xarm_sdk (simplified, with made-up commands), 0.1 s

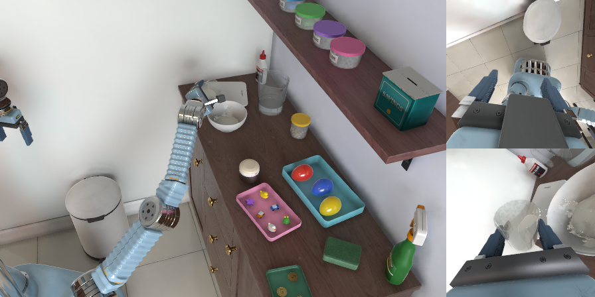R 710 -420 937, 97 2 -25, -19 -58 -79, 67. L 424 202 839, 0 0 -100, 0 -100 0, 94. Camera -472 -723 1804, 71 14 -69, 20 -98 1
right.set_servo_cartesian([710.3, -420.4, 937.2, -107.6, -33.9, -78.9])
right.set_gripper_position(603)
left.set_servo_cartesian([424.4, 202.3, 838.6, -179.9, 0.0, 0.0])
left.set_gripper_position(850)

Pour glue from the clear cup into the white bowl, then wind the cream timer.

right.set_servo_cartesian([710.6, -420.8, 940.9, -113.6, -42.3, -75.2])
right.set_gripper_position(528)
left.set_servo_cartesian([424.5, 202.6, 838.5, -180.0, 0.0, 0.0])
